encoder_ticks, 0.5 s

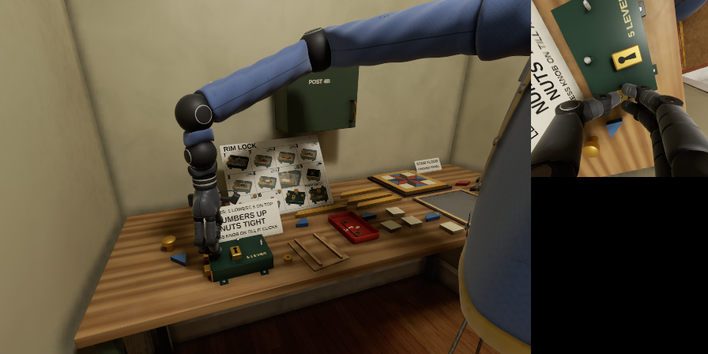R joints 91 11 -110 96 -71 -1 48, 708 84 68, 1 -1 -100, -60 80 -1, 0, tips 0 -9 172, 15 12 176, -15 14 176. Torso joints 725. Base. Camera 160 427 484, 66 -68 -34, -73 -68 -5
3087,2174,800,3140,1240,2031,2591,0,0,-9,172,15,12,176,-15,14,176,725,0,0,2048

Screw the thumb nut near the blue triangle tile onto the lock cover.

3038,2189,865,3131,1181,1996,3138,0,0,19,155,15,-14,163,-15,-13,162,724,0,0,2048
